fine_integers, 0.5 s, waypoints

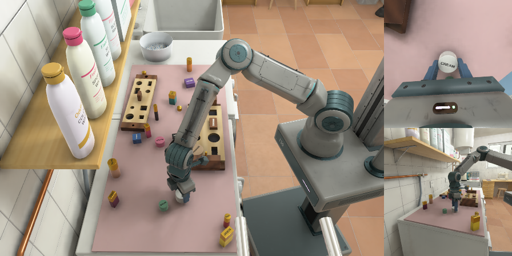R 591 30 39, 0 0 -100, -31 95 0, 47. Base. Camera 692 601 1038, -16 -65 -75, -97 25 -1
59118,3038,3884,4898,-30994,-10,4690,0,0,0

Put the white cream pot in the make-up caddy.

57880,1577,9864,5098,-30984,79,3891,0,-2,0
